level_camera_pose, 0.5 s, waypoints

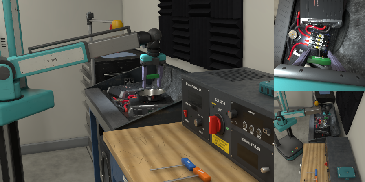R 58 423 2052, -9 99 13, 93 3 38, 75. Camera 1340, -1 22 98, 100 5 0
R514606763491599513593503538075

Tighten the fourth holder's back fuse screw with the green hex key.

R514605762490599513529490595065
